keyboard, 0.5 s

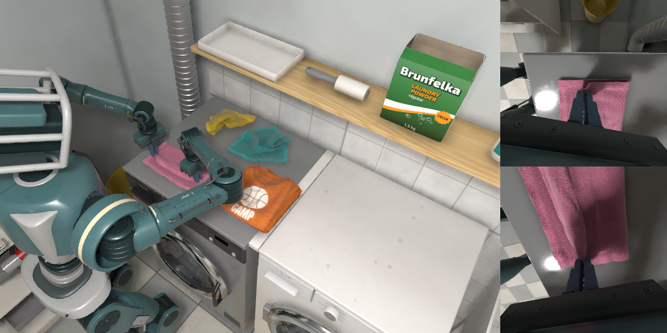R -182 1113 929, 1 100 0, 60 -1 80, 4. L -366 1115 1061, 0 100 0, 75 0 66, 4. Base. Camera 1998, 1 75 66, 100 -1 0

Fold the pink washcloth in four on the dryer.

R> a6 f10 s7 L> a6 f10 s7 x1
